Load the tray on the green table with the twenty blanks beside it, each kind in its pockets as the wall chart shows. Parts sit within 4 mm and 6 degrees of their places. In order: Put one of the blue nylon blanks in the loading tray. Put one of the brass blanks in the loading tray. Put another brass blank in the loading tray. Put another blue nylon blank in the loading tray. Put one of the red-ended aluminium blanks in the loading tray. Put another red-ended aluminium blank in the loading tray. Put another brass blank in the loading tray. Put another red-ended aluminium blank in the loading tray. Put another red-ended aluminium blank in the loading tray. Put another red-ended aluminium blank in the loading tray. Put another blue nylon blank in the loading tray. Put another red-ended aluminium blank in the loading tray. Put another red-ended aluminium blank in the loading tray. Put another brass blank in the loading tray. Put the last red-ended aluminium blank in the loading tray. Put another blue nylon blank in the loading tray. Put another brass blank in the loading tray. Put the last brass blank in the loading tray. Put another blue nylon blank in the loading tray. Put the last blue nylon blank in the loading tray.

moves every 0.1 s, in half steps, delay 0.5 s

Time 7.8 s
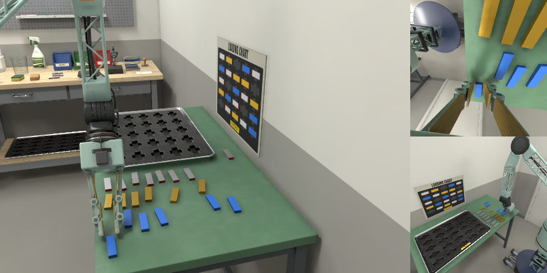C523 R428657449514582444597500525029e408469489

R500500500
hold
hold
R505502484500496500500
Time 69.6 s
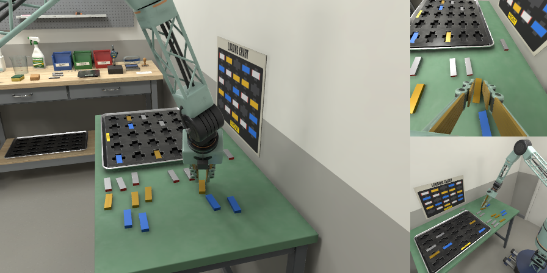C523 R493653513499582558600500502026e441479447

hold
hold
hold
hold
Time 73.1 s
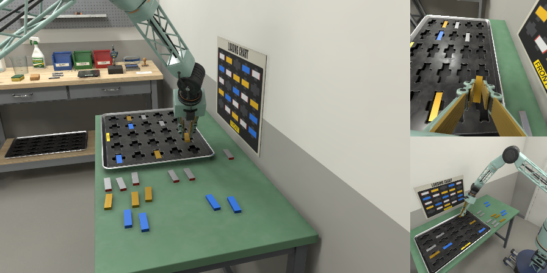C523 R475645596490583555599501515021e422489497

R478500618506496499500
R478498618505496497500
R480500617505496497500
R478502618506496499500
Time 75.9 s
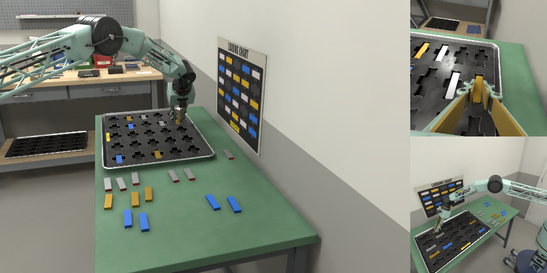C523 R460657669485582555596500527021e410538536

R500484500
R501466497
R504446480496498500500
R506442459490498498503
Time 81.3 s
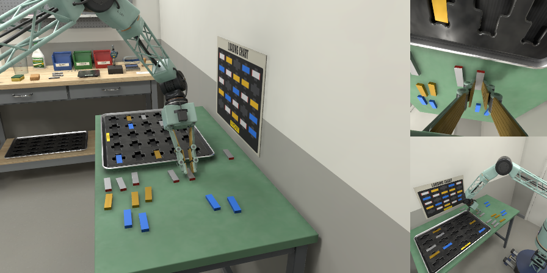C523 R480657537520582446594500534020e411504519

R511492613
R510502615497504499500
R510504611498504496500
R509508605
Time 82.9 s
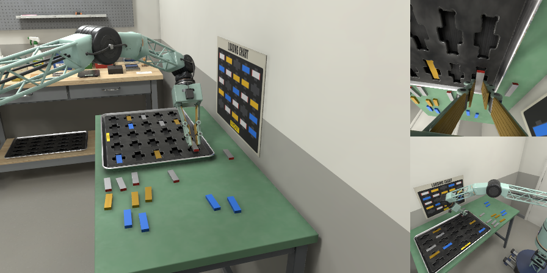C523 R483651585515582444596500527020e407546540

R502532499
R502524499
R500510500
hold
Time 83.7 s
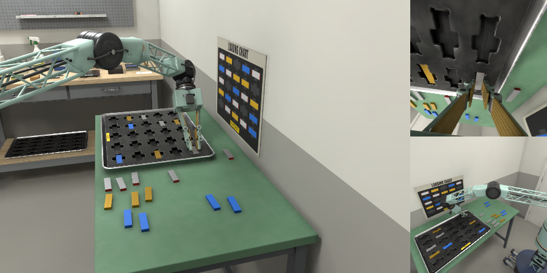C523 R484657586515582444596500527020e408550540

hold
hold
R500490500
R500476500
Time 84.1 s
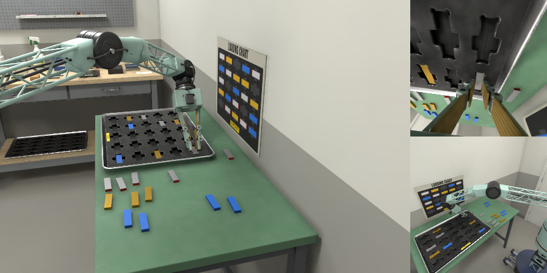C523 R484657586515582444596500527027e408550540

R500476500507500501500
R500488500514500502500
R501488497525500505500
R500478500535500507500
R499466494539500507500
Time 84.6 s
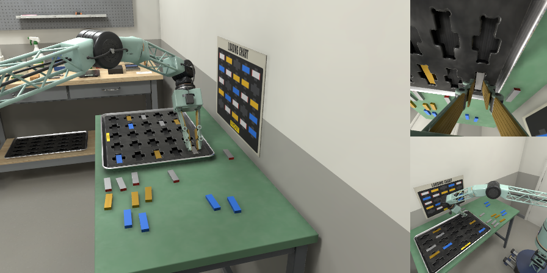C523 R484657586515582444596500527026e408549540

R498466487542500508500
R497474481542500508500
R498476474542500508500
R497484472541500511500
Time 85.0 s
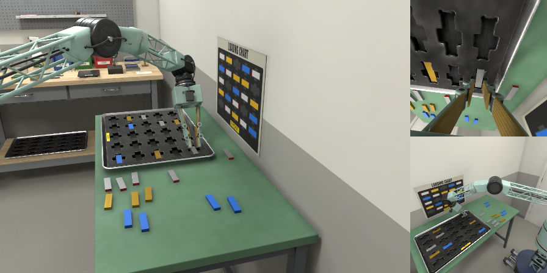C523 R484653585514588454596499528026e409530534

R500488469541500511500
R499492467541498511500
R497494468540498509500
R500500469538498510500
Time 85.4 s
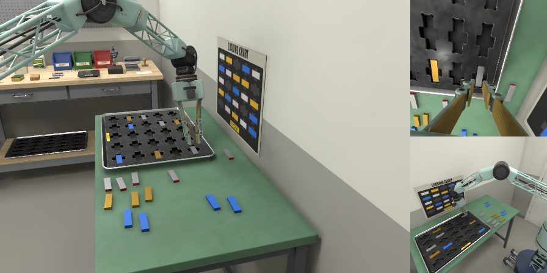C523 R483648583511596475596496527026e410509523

R500502469536498509500
R501504470536498509500
R498508474533498508500
R501510479531498509500
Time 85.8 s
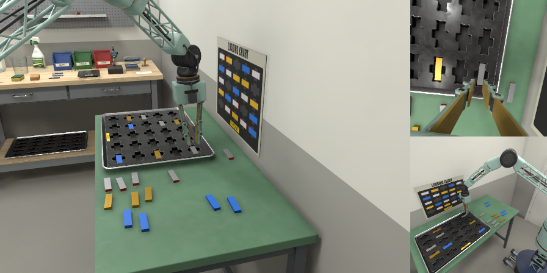C523 R483646577506600502596494527026e413490507

R501512484530498507500
R501514488530498507500
R501512493530496507500
R503510496528496506500
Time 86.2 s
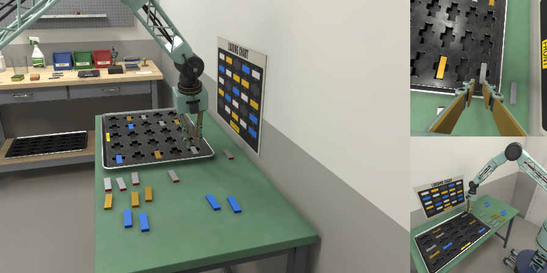C523 R482646571501596527596492527026e418482493

R504504500520498504500
hold
hold
R500500500503500501500
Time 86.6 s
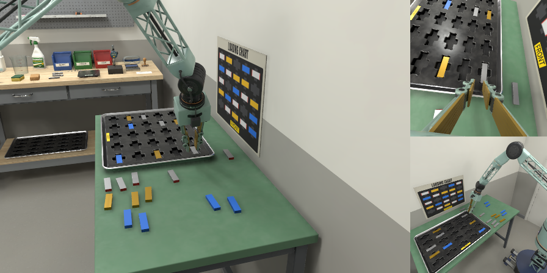C523 R482649567497589546596490526026e425482485

hold
hold
hold
B502500500
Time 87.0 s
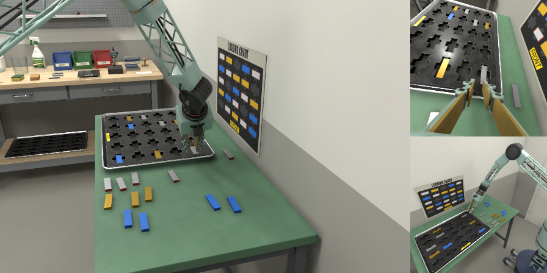C523 R483650567494582557596489526026e430485481

B512500500
B527500500
B541500500
B551500500
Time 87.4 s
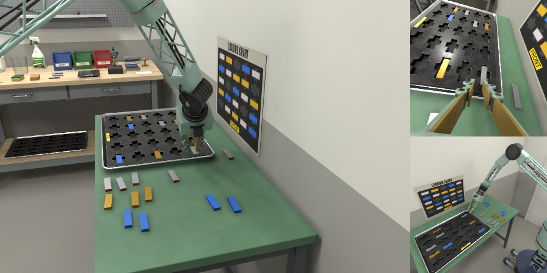C523 R483650567494581558596489526026e430485481

B556500501
B556500501
B552500500
B542500500
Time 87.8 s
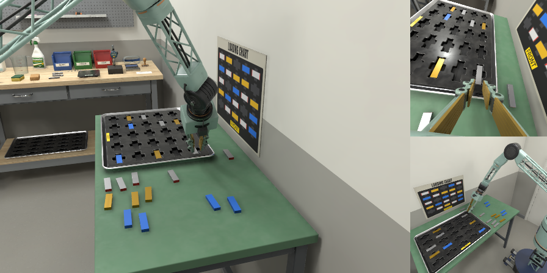C523 R489650569494581558596489525026e435485482

B524500500
hold
hold
hold
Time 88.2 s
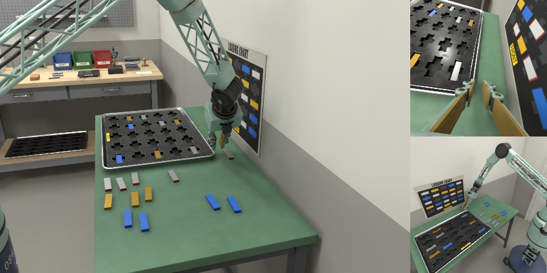C523 R511650575493581558596489526026e456485488

hold
hold
R501522502500500500503
R503542501
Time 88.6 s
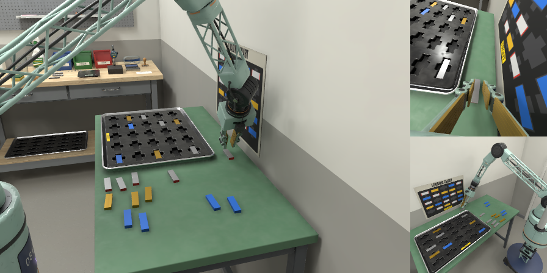C523 R519650578493581558596490526026e467485491

R503546501
R500528500
R500512500
hold
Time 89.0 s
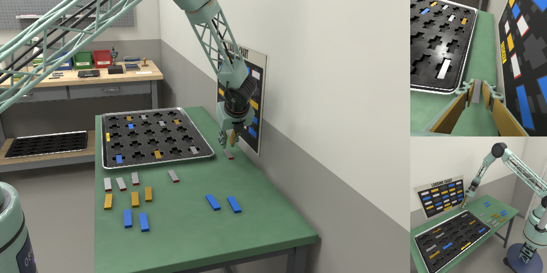C523 R519650578493581558596489526026e467485491

hold
hold
R500500500500500500481
hold
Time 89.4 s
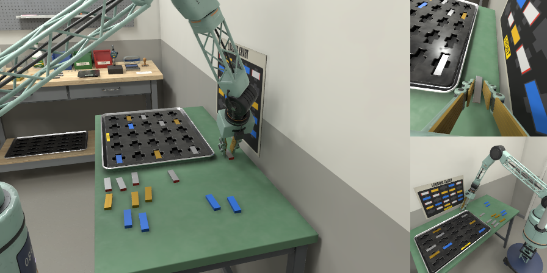C523 R520658578493581558596490526029e470491493

hold
hold
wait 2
R500498500
R500486500
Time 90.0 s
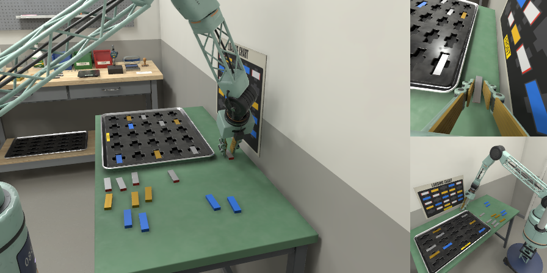C523 R520658578493581558596490526028e470491493

R497470504
R490450516
R479444535
R464454562496500502500
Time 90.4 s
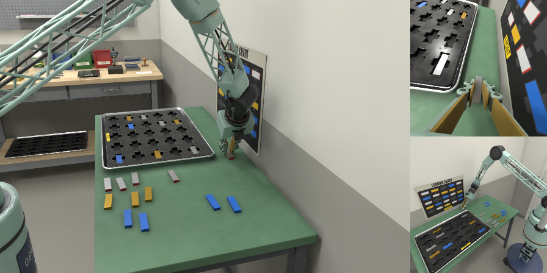C523 R520658578493581558596490526021e470491493

R455470585
R449488596499498503500
R448496597
R447500595504500503500
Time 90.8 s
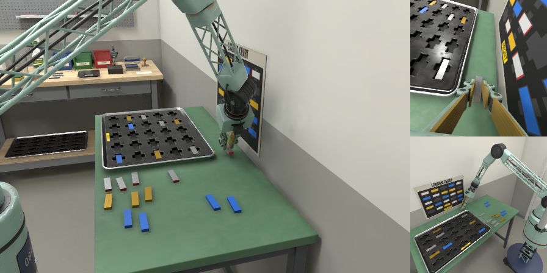C523 R518649581493581558596489526021e466485493

R446500598
R447498595501500502500
R448498597501500502500
R448500597
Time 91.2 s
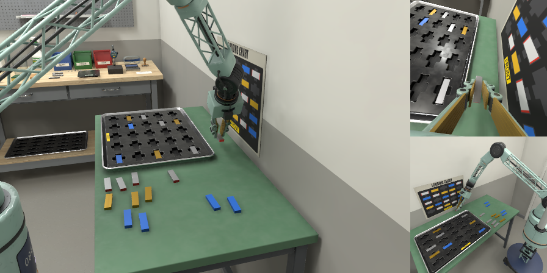C523 R507645599491582556596492527021e457484504

R448500597504500503500
R448498597
R448498597
R447498595503500501500
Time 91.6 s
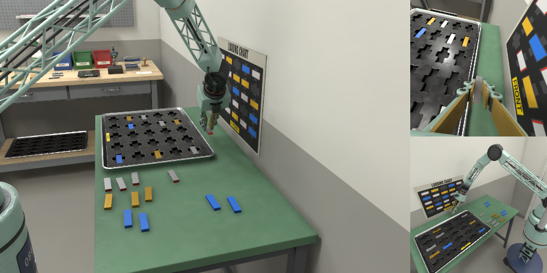C523 R497645617490583556596493527021e451487513

R448500597
R448500597504500503500
R446498598504500503500
R448500597
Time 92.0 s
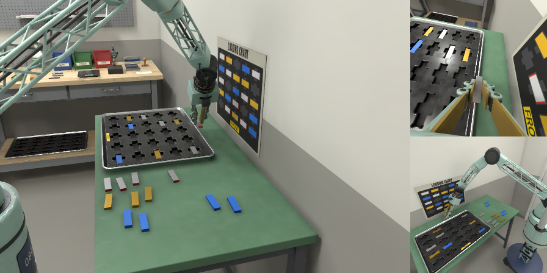C523 R486645637488583555596495527021e444492524

R448500597503502501500
R446500598504502503500
R447498600504500503500
R448502597
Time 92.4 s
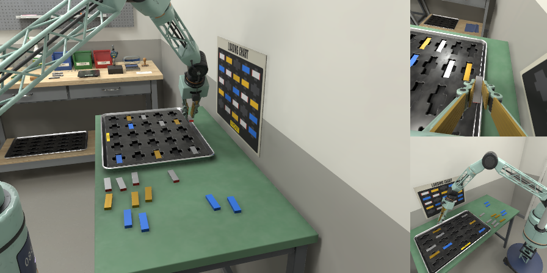C523 R475645657487583555596497528021e436498535

R449504595505500502500
R457514579505502502500
R467524561
R484528535
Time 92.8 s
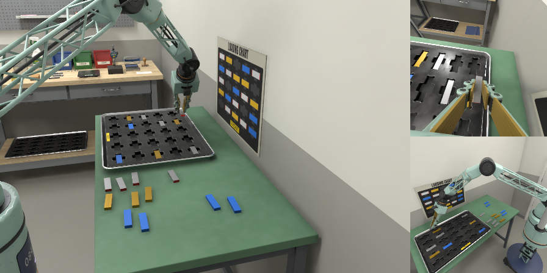C523 R462645679485583554596499528021e426510548

R494524514
R499510503
hold
hold
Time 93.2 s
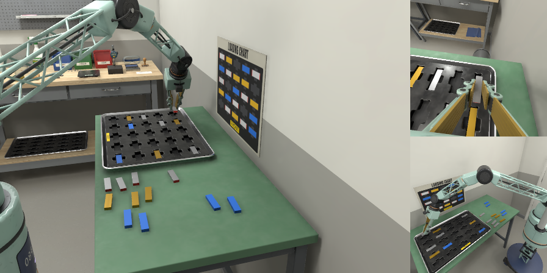C523 R453648696485583553596500527021e421522556

R502500499
hold
R500508500
R500516500
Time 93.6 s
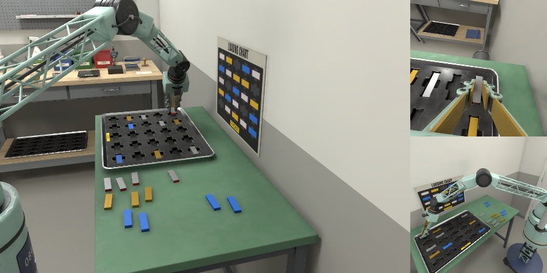C523 R452651698485582555596500527021e420525557

R500528500
R500530500
R500520500
hold
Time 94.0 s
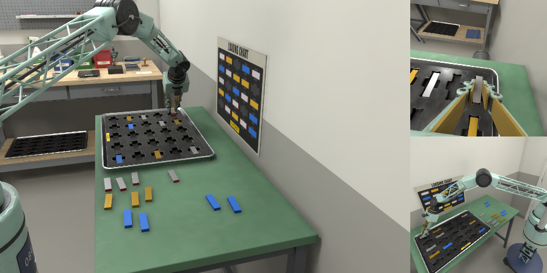C523 R452651698485582555596500527021e420525557

hold
hold
R500500500500500500510
R500500500500500500505
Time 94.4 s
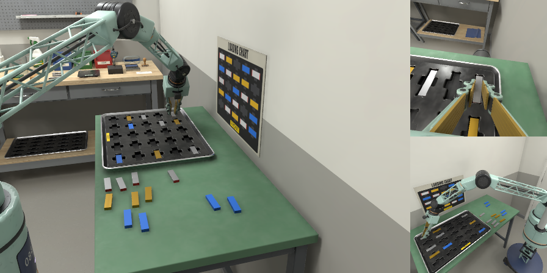C523 R452657698485582555596500527021e421529558

hold
hold
R500498500
R500484500
R501466497
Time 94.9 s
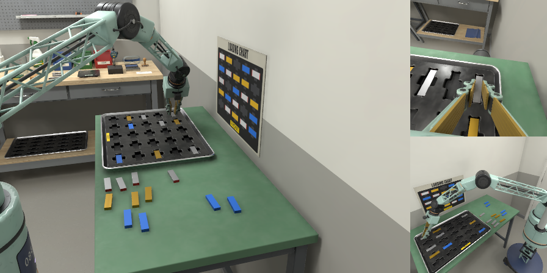C523 R452657698485582556596500527022e421528558

R503448483496500500500
R503444461490498498500
R505460428485498496500
R506480403479498495500
R508496389475498495500
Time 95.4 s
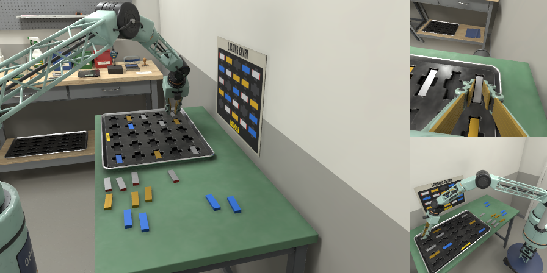C523 R451656698485582555596500527026e421528558

R506502386471498494500
R508502385471498494500
R508502385470498493500
R508502385470496493500
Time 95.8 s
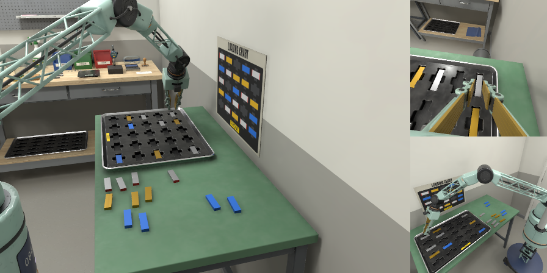C523 R453645687486585551596499527026e420512552

R508500385468496494500
R508502385468498494500
R508502385470498493500
R505502384470498493500
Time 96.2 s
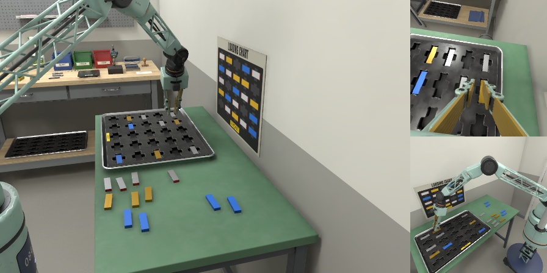C523 R455645664490592537596499528026e419499545

R508502385470498493500
R509502386468498494500
R508502385468498494500
R508502385470498493500
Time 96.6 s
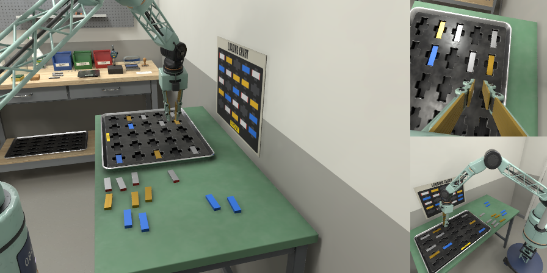C523 R456645643494597522595499530026e418491541

R508502385471498492500
R508500385470498493500
R508502385469498491500
R509500386469498491500
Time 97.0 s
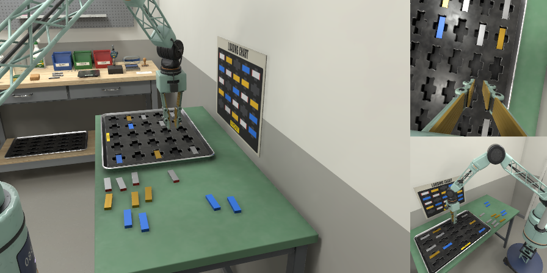C523 R458645620499600506595499531026e417484536

R508498385471498490500
R509500386471498492500
R508502385471498492500
R508500385471498490500
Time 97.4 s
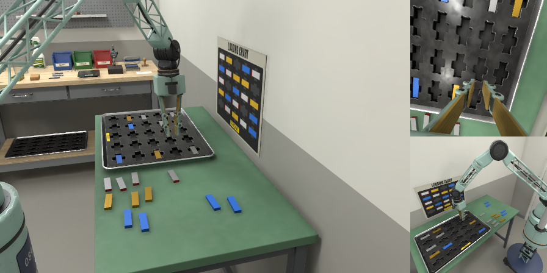C523 R460645596504599489595500533026e416478531

R508502385471500490500
R509506386471500490500
R509512391471498492500
R505524411477498494500
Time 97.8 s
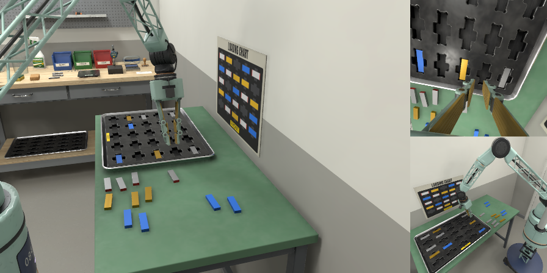C523 R462645572510596473594499534026e416474528

R506534435481500494500
R504534462487500495500
R501528484
hold
